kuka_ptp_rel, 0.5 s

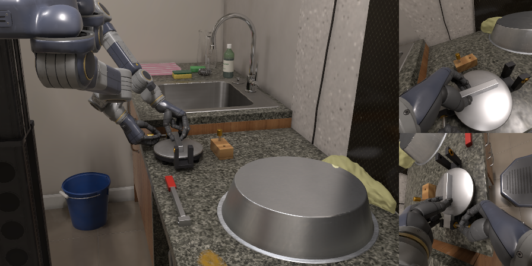R joints -75 67 -95 22 41 -86 -125, 304 318 44, 84 42 -35, 8 -74 -67, 0, tips 17 40 123, 23 50 124, 8 55 125, -10 43 55, -22 42 51. L joints 84 91 -140 116 -14 -11 127, 369 252 57, 2 -43 -90, -100 -4 0, 13, tips 15 -32 124, 24 -60 125, 6 -60 125, -10 -40 58, -21 -40 53. Torso joints 639. Base. Camera 214 -1152 617, 15 92 -36, 99 -16 1

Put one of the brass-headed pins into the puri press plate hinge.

R: PTP_REL {A1 0.12, A2 0.00, A3 0.06, A4 -0.48, A5 -0.08, A6 0.43, A7 -0.40}
R: SET_middle({middle_x -0.1, middle_y -1.1, middle_z -0.9})
L: PTP_REL {A1 -0.10, A2 0.12, A3 0.01, A4 0.22, A5 0.11, A6 -0.22, A7 0.03}
L: GRIP(0.0)
L: SET_ring({ring_x -0.6, ring_y -2.4, ring_z -1.5})
